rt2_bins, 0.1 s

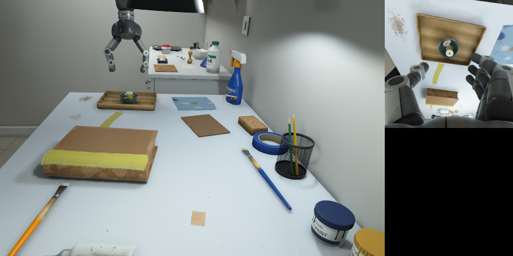R 683 13 914, -13 -15 -98, 74 -68 0, 95, tips 0 -60 176, 30 58 178, 0 58 178, -30 57 178. Camera -21 -828 1157, 74 53 -42, 61 -79 6

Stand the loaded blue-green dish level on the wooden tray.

0 128 128 134 128 128 128 97 128 128 128 128 128 128 128 128 128 128 128 128
